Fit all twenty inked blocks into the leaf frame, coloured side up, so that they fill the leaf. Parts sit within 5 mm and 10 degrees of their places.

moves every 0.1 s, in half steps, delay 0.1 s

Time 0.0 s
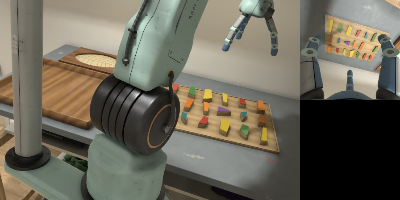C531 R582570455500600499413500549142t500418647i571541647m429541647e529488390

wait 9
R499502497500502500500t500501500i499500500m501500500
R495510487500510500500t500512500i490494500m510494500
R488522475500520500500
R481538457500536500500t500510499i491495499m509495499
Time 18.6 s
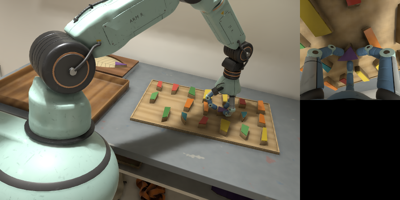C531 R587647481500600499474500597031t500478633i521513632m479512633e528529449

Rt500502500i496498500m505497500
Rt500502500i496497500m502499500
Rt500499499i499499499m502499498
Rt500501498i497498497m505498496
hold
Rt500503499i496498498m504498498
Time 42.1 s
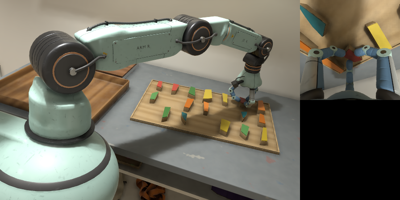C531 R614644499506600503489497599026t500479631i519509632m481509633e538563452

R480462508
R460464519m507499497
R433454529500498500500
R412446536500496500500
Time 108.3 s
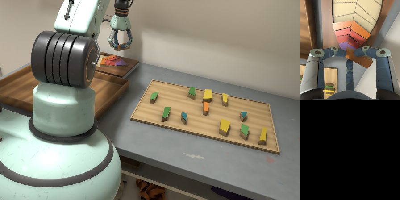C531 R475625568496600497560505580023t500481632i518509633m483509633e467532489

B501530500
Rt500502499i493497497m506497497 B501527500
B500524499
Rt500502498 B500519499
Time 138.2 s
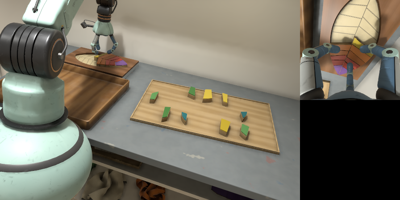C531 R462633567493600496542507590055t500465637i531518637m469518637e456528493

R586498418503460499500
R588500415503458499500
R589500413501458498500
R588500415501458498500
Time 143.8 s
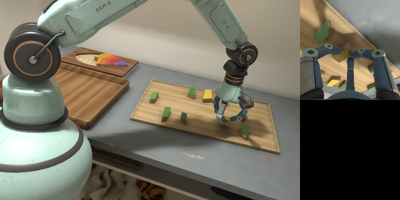C531 R577636456500600499401500512020t500469633i509505631m491507632e512518441

R427450566502546501500i498500499m502496498
R416470576500552500500t500503498m503496497
R414492579499552502500t500504498i497499499
R411500582501554503500
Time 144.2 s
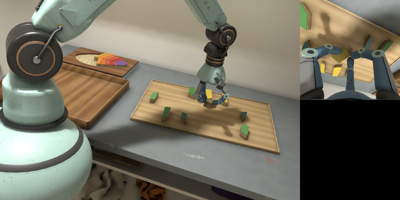C531 R560630471500600499412501547019t500468633i509505631m491507632e500509448

R413500581502556501500i498499499
R411500579502556501500
R408500580502556501500
R411500579501554503500
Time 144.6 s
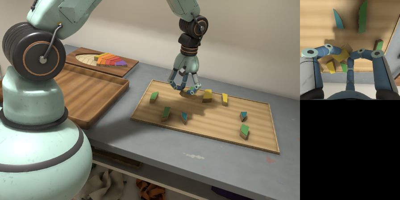C531 R540630489500600500439501579019t500469633i508505630m491507632e490505455

R413500581501554503500
R410500581502556501500
R411500579502556501500
R411500579502556501500i499500499m502495498
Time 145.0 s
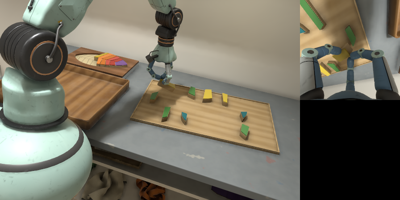C531 R521630506500600500476501597018t500469633i508505630m491507632e480504463

R411500579502554501500
R411500579502554501500
R410500581501556503500i499499499m503499498
R411500579501556503500
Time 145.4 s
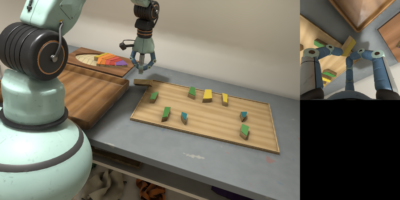C531 R502630523501600499516501599013t500472631i507505630m493503630e471505470

R411500579502556501500t500499501i499499503m502500503
R411500579502556501500m502500503
R411500579502556501500
R410500581502556501500i496498500m503499500
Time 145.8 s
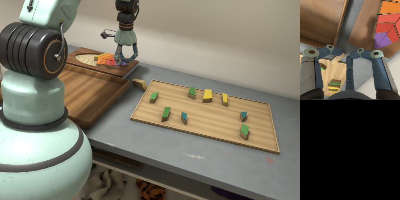C531 R482630541501600499555500583013t500472632i507504633m493503633e462510479

R412500578502554501500
R412500578502554501500
R413502576502554501500t500497501i497498497m504499497
R422508570502548501500i497499499m503500499
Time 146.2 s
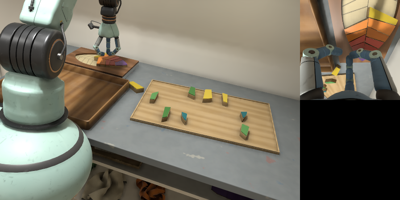C531 R463630558501600499584500555013t500471632i506503634m493502634e453518487

R436512558502540501500t500501500i497499499
R454518541502530501500
R469522527502520501500t500502500
R484520513502510501500
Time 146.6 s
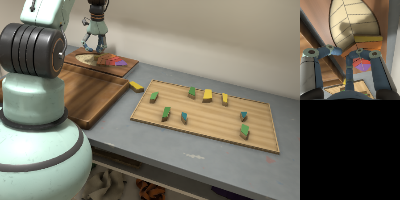C531 R453633567501600499594500534012t500471633i506503634m493502634e448527493

R494516505
R499512502t500496502i497499498m503500498
R502508501t500498501i495497496m506498496
Rt500501499i492496494m508497494
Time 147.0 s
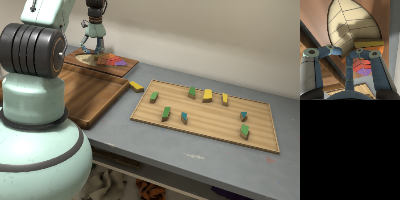C531 R452636568500600500595500532013t500469634i506503634m493501634e448529494

hold
R500500500t500502499
Ri493498495
hold
hold
Ri494498495m507500495
hold
hold
hold
Ri494499496
hold
hold
hold
hold
Rm506500496
hold
hold
hold
Ri495499496
hold
hold
hold
hold
hold
hold
hold
hold
hold
Rm505500497
hold
hold
hold
hold
hold
hold
Ri495499497
hold
hold
hold
hold
Ri496499497
hold
hold
hold
hold
hold
Rm504500497
hold
hold
Ri496499497
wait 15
R514500487503492499500m503499497
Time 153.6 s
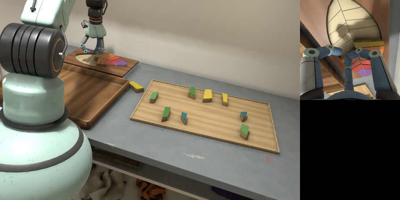C531 R452636568500600500595500532012t500471633i506500631m494498631e448529494

R530500470504482498500i500501499m499501499
R549498451504472498500t500499500i512508501m488508501
R562498438507462497500t500498500i522514502m478514502
R575498428508454496500i522514502m479516502
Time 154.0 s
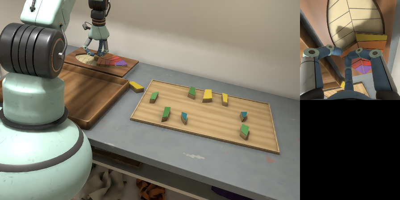C531 R460636561501600503588497547019t500471633i511504631m488502631e453520488

R578500423506452495500i514509501m487511501
R581500418507450493500t500499500i505504500
R580498419507450493500m499502500
R580498419506450492500
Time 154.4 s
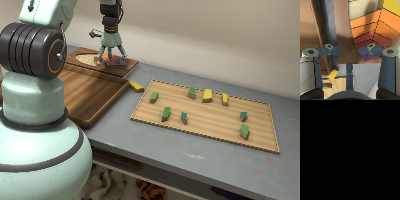C531 R476636544502599511565491575047t500469633i529515633m472515633e461509478

R579500421507452490500
R572500428507456490500i499500500m501500500
R563498437504460491500
R546498454503470492500
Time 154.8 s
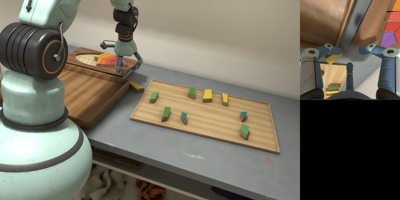C531 R492636528504598517535483592047t500469633i528515633m472515633e468504470

R534500468502480494500i499500500m501500500
R520500482499488497500
R507500493
R502504497
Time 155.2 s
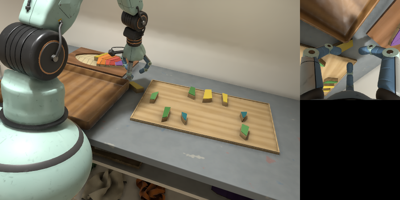C531 R499635522504598519522481596046t500469633i527515633m473515633e471503467

R501506498
hold
hold
hold
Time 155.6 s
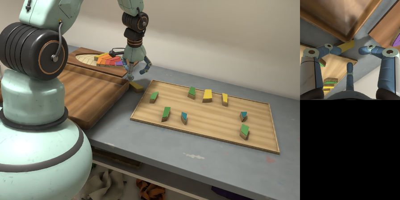C531 R499636521504598518522481596046t500469633i527515633m473515633e471503468

R499522502
R499542502
R499546502
R500540500
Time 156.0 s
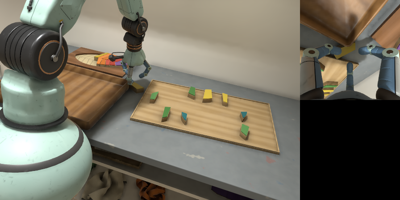C531 R499643522504598518522481596046t500469633i527515633m473515633e473507472

R500528500
R502516501
R501506506
R505502511
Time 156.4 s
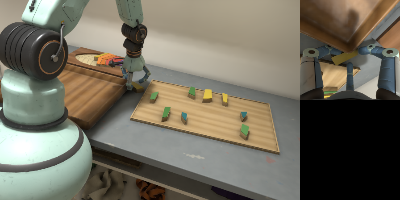C531 R499647522504598518522481596046t500469633i527515633m473515633e474510474

R506500516
R508500520
R510500524
R510500524
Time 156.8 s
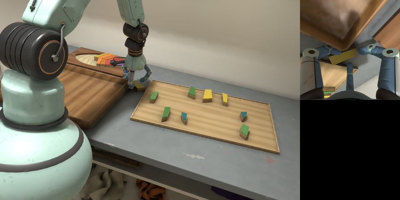C531 R501647526504598518522481596046t500469633i527515633m473515633e475512475

R508500520
R507498517
R504496508
R500492500
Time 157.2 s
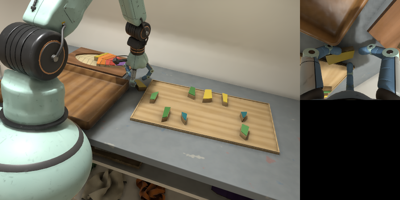C531 R502647530504598518522481596046t500469633i527515633m473515633e475513476

R497480493
R497470493
R499474497
R500486500
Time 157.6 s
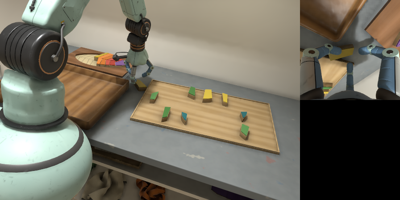C531 R502642529504598519522481596046t500469633i527515633m473515633e474510474

R500494500
hold
hold
hold
R507502490491482499500
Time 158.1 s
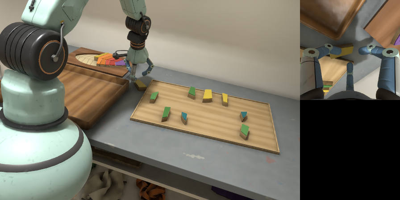C531 R502641529504598519522481596046t500469633i527515633m473515633e473509473

R514506480483466500500
R518508474477456501500
R519508472474452502500
R517508475479458502500
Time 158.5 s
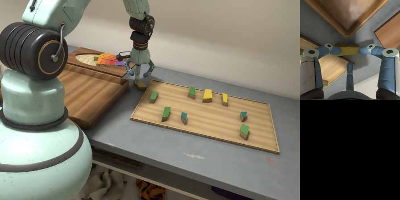C531 R505642524500600506497494600046t500469633i527515633m473515633e476512475

R513506482485468504500
R507504490491482503500
R503502495496492499500
R501504498
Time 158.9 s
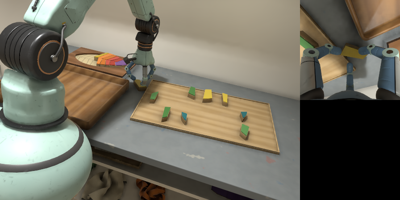C531 R507643520498600496476503597046t500469633i527515633m473515633e478515476

R500506500500500500500
hold
hold
hold
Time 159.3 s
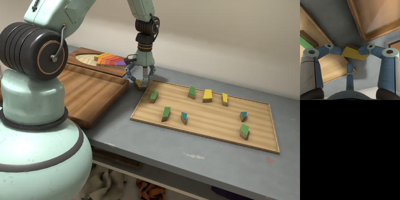C531 R507644520498600496476503597046t500469633i527515633m473515633e478515476

R499512502
R501522503
R501522503
R500514500
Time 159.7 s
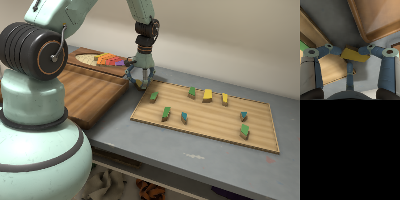C531 R507648521498600496476504597046t500469633i527515633m473515633e479517477

hold
R500502500
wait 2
Rt500503500i496498500m504498500
hold
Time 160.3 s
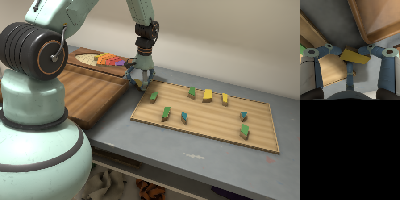C531 R507649521498600496476503597046t500469633i527515633m473515633e479518478

Rt500503500i496498500m504498500
Rt500506500i496498500m504498500
Ri496498500m504498500
Rt500505500i500501500m504497500
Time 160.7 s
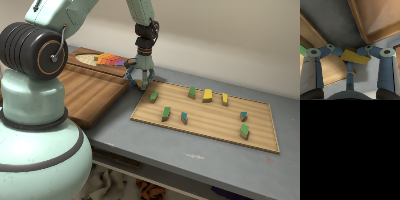C531 R507648521498600496476503597036t500474633i523513633m478513633e479518478

Rt500500499i498499499m502498499
Rt500501498i495497497m505497497
Ri495497497m504498497
hold
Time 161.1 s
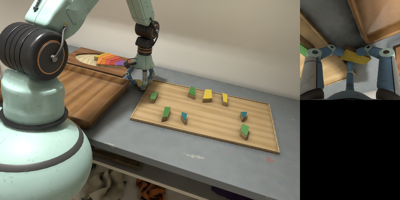C531 R507648521498600496476503597034t500475632i522512632m478512633e479518478

Ri496499498
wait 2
R500492500i495499498
R500480500
R500460500m505499498
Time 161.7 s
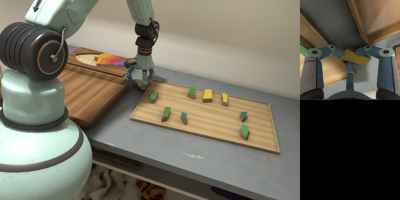C531 R507647521498600496476503597034t500475632i522512632m478512632e479517477

R497446501500502500500
R483444510500504500500
R464448524500508500500
R441458539500512500500m505499497
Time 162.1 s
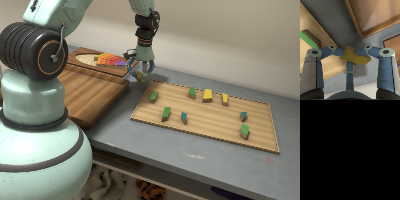C531 R505636522498600496478503598034t500475632i522512632m478512632e474510474

R423466551500516500500i494499497m506499497
R410464559500518500500
R404462565500520500500m506498497
R400474567501522503500
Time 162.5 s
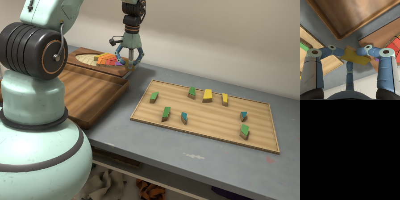C531 R488628534499600496490503599034t500475632i522512632m478512632e464508476

R401492565501522503500
R401500565502522501500i493499497
R401504565502520501500
R411518558502518501500
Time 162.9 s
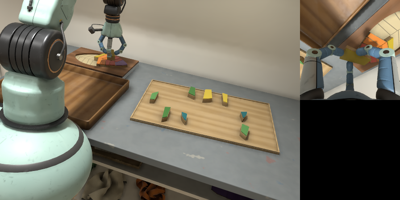C531 R466626548498600497507503600034t500475632i522512632m478512632e454512483

R424534550502516501500
R445536537502512501500
R459528528502508501500m507499497
R478520514502504501500
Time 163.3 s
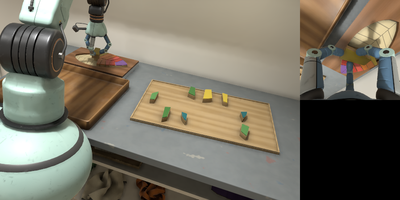C531 R451633558498600497518503598034t500475632i522512632m478512632e448520489

R491518506500502500500
R499514502
R500508500
R500504500
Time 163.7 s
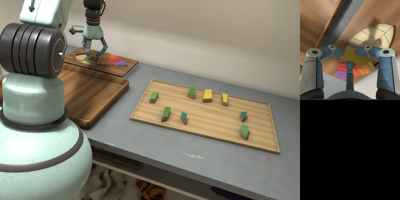C531 R449636559498600497519503598034t500475632i522512632m478512632e448523491

R500502500
hold
Rt500501500
R500502500
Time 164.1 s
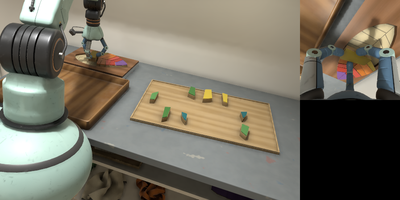C531 R449636559498600498519503598034t500475632i522512632m478512632e448523491

R502512501496498502500
R502522501493494503500
R505520503
R507512507502498501500
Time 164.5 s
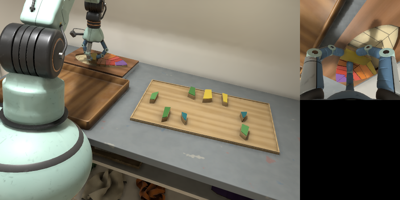C531 R450640560497600494517506598034t500475632i522512632m478512632e448526493

R505508503506500502500
R502508501507500500500
R500506500507500500500
R500504500507500500500
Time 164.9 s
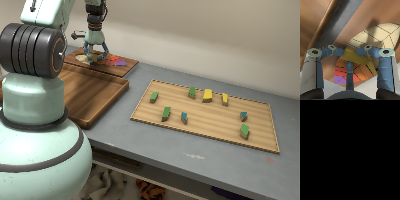C531 R450641560496600499516502599034t500475632i522512632m479512632e449526492

R501502498507500500500
R499502497506500499500
Rt500499500i494500497m505499497
hold
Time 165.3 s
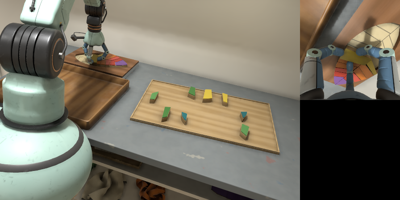C531 R450642560496600503516498599034t500475632i522512632m479512632e449524491

Rt500501499i496499498m504498498
hold
hold
Rt500500499i498500499m502500499
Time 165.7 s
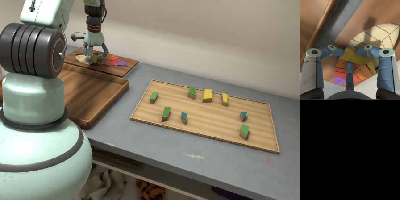C531 R450642560496600503516498599034t500475632i522512632m478511632e449524491

Rt500497500i501502500m498502500
Rt500495501i503503501m496503501
Ri504503501m496503501
hold
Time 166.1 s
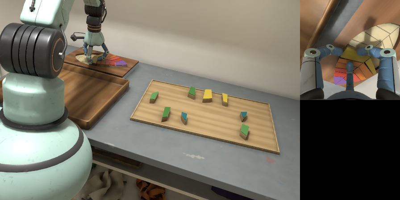C531 R450642560496600503516498599041t500471632i524514633m475514632e449524491

hold
hold
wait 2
R500486500t500495504i505503505m494504505
R503472499500502500500t500494505
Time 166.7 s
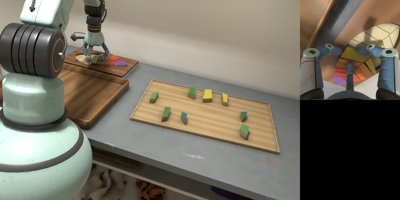C531 R450641560496600503516498599046t500469634i527515634m473515634e449523491

R519464494500514500500
R542464485499528502500i502501501
R566470478499546502500
R591480471497562501500
